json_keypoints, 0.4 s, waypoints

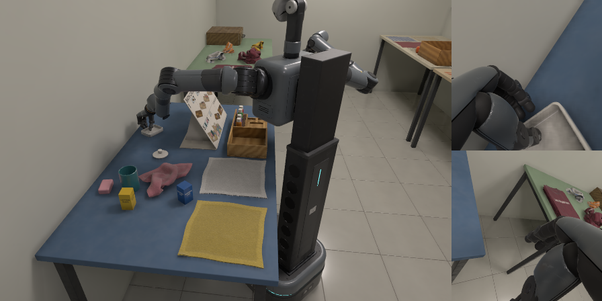R 372 -479 265, 0 0 -100, 100 0 0, 96, tips 17 -13 122, 29 106 123, 6 107 125, -18 107 121. L 719 360 24, 7 2 -100, -97 -25 -7, 23, tips 17 -27 124, 25 -66 124, 6 -67 125, -13 -40 67. Base. Camera -729 968 789, 66 -54 -52, -63 -78 -1
{"right": {"points": [371.7, -479.2, 384.8, 313.7, -479.2, 264.8, 429.7, -479.2, 264.8], "thumb": [16.8, -12.7, 121.9], "index": [29.1, 106.0, 123.5], "middle": [5.6, 107.0, 124.6], "ring": [-18.0, 106.8, 121.1]}, "left": {"points": [711.2, 357.7, 143.3, 698.3, 355.0, 22.1, 739.8, 365.7, 25.1], "thumb": [16.9, -27.1, 123.8], "index": [25.3, -66.3, 124.4], "middle": [5.6, -66.7, 124.9], "ring": [-13.1, -40.4, 66.6]}, "base": [0.0, 0.0, 0.000]}

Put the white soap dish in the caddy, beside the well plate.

{"right": {"points": [371.7, -479.3, 384.8, 313.7, -479.3, 264.8, 429.7, -479.2, 264.8]}, "left": {"points": [710.3, 358.3, 139.9, 702.2, 356.8, 19.0, 734.4, 365.2, 21.3], "thumb": [16.9, -33.2, 123.8], "index": [25.3, -62.3, 125.3], "middle": [5.6, -60.7, 124.9], "ring": [-13.1, -40.3, 65.9]}, "base": [0.1, 0.0, 0.000]}
